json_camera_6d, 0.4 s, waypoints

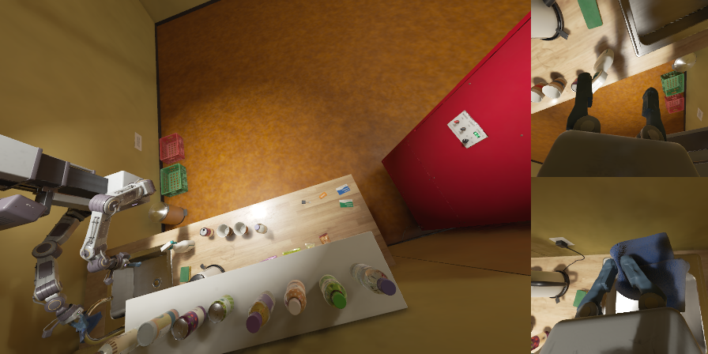R -910 745 884, 46 85 26, -88 47 0, 5. L -725 459 968, 17 36 92, -90 -32 29, 72. Base. Camera 1308, -18 -34 -92
{"right": {"position": [-0.910, 0.745, 0.884], "rotation": [0.121, 0.232, -0.965, -0.881, 0.472, 0.003], "gripper": 0.005}, "left": {"position": [-0.725, 0.459, 0.968], "rotation": [-0.400, 0.875, -0.272, -0.901, -0.321, 0.290], "gripper": 0.072}, "base": [0.000, 0.000, 0.000]}

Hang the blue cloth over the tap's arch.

{"right": {"position": [-0.892, 0.758, 0.928], "rotation": [0.120, 0.231, -0.965, -0.881, 0.473, 0.004], "gripper": 0.006}, "left": {"position": [-0.725, 0.459, 0.968], "rotation": [-0.399, 0.875, -0.272, -0.902, -0.321, 0.290], "gripper": 0.072}, "base": [0.000, 0.000, 0.000]}
